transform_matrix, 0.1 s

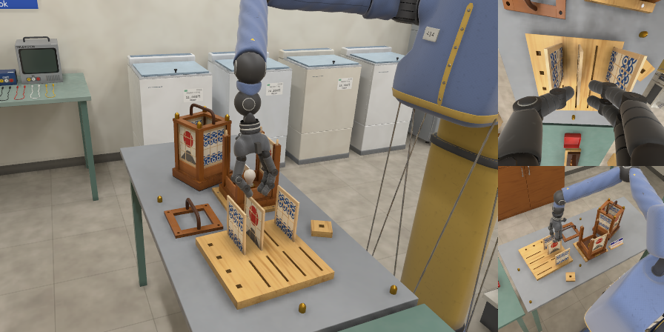R 787 -48 1008, -5 18 -98, -100 1 5, 24, tips 0 -24 176, 15 23 178, -15 22 178. Base. Camera 1362 958 1620, -43 -80 -42, -89 46 4
matrix: -0.021 -0.998 -0.051 0.787 -0.983 0.012 0.181 -0.048 -0.180 0.054 -0.982 1.008; gripper: 0.024; thumb: 0.000 -0.024 0.176; index: 0.015 0.023 0.178; middle: -0.015 0.022 0.178
base: 0.000 0.000 0.000

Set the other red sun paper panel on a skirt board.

matrix: -0.022 -0.998 -0.051 0.788 -0.983 0.012 0.181 -0.048 -0.180 0.054 -0.982 0.997; index: 0.015 0.022 0.178
